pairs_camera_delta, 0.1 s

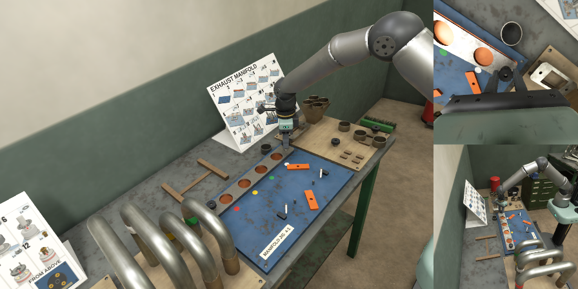R 265 -9 1019, 16 80 58, 17 -60 78, 31. Base. Camera 675, -16 -80 -58

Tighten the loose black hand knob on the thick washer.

position x=+2 y=-1 z=+1 grip=-31 | base forward=+0 left=+0 turn_left=+0.0
